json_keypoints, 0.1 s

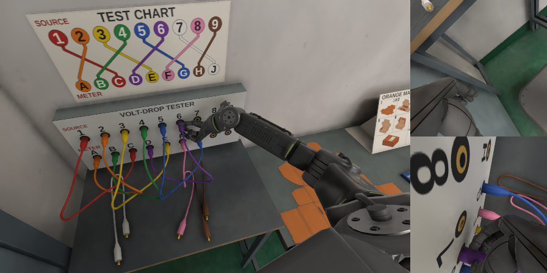R 616 -185 1078, 68 73 4, -5 10 -99, 12, tips 5 26 104, 21 49 105, 4 52 105, -9 36 47, -18 35 43. L 120 223 793, -34 6 -94, -94 4 34, 81, tips 13 10 103, 18 -89 104, 3 -90 105, -11 -90 102, -24 -88 86. Base. Head -26 47. Camera 115 -35 1574, 62 -30 -73, -43 -90 0
{"right": {"points": [534.5, -273.2, 1073.9, 616.8, -186.8, 1094.4, 615.1, -183.5, 1062.5], "thumb": [4.8, 25.9, 103.6], "index": [20.8, 48.8, 104.7], "middle": [3.6, 52.4, 105.3], "ring": [-8.6, 36.2, 47.4], "little": [-18.3, 34.7, 43.1]}, "left": {"points": [160.4, 214.8, 905.8, 72.8, 224.5, 810.1, 167.4, 220.5, 776.0], "thumb": [12.8, 10.4, 103.3], "index": [17.7, -89.2, 104.2], "middle": [3.4, -89.6, 105.3], "ring": [-10.5, -90.1, 102.1], "little": [-23.7, -88.0, 85.7]}, "base": [0.0, 0.0, 0.000], "head": [-0.449, 0.820]}

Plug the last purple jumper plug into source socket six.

{"right": {"points": [530.3, -270.5, 1073.5, 612.9, -184.2, 1088.4, 612.0, -182.2, 1068.5], "thumb": [14.9, 52.9, 92.6], "index": [17.8, 36.0, 99.4], "middle": [4.2, 37.1, 98.3], "ring": [-8.9, 35.6, 47.0], "little": [-18.0, 34.6, 43.1]}, "left": {"points": [163.1, 214.4, 905.4, 75.3, 224.2, 809.9, 169.8, 220.2, 775.6]}, "base": [0.1, 0.0, 0.000]}
